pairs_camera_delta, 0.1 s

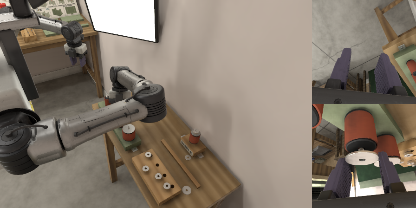R -162 41 1016, -3 98 22, 100 2 7, 44. L -403 -216 1168, -6 73 68, 97 20 -14, 39. Base. Camera 842, 6 -74 -67

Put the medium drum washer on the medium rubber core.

R: position x=+0 y=+6 z=+6 rotation rx=-0.2 ry=+0.1 rz=-0.1 grip=-10 | base forward=+0 left=+0 turn_left=+0.0
